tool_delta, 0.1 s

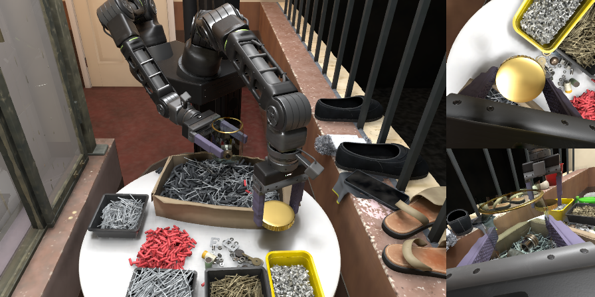R 26 529 799, 73 12 -68, -68 0 -73, 89. L 126 570 578, 0 100 0, -91 0 -42, 85. Camera 1397, 0 56 83, 100 -1 0

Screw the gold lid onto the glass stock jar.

R501500500500500500490 L487499474500500482487
